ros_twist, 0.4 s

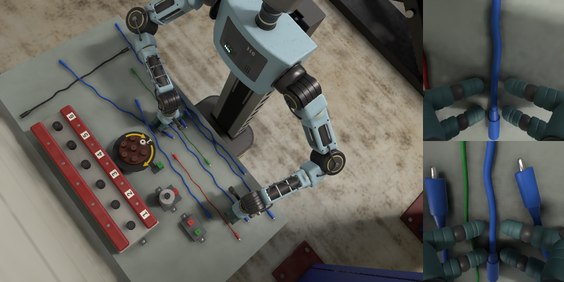R 362 -52 -8, 0 0 -100, 100 1 0, 14, tips 19 -15 109, 19 15 108, -19 15 108, -19 -15 108. L 358 417 -7, 0 0 -100, -100 0 0, 20, tips 19 18 109, 19 -18 109, -19 -18 109, -19 18 109. Base. Camera 710 322 1263, -33 -14 -93, -76 62 17

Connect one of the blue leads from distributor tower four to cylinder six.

right_twist: {linear: {x: -0.001, y: 0.000, z: 0.000}, angular: {x: 0.00, y: 0.00, z: 0.00}}
right_gripper: {position: 0.010}
right_thumb: {thumb_x: 0.000, thumb_y: 0.012, thumb_z: 0.000}
right_index: {index_x: 0.000, index_y: -0.012, index_z: 0.001}
right_middle: {middle_x: 0.000, middle_y: -0.012, middle_z: 0.001}
right_ring: {ring_x: 0.000, ring_y: 0.012, ring_z: 0.001}
left_twist: {linear: {x: -0.001, y: 0.000, z: 0.001}, angular: {x: 0.00, y: 0.00, z: 0.00}}
left_gripper: {position: 0.014}
left_thumb: {thumb_x: 0.000, thumb_y: -0.011, thumb_z: -0.001}
left_index: {index_x: 0.000, index_y: 0.012, index_z: -0.002}
left_middle: {middle_x: 0.000, middle_y: 0.011, middle_z: -0.001}
left_ring: {ring_x: 0.000, ring_y: -0.013, ring_z: -0.001}
cmd_vel: {linear: {x: 0.000, y: 0.000}, angular: {z: 0.000}}
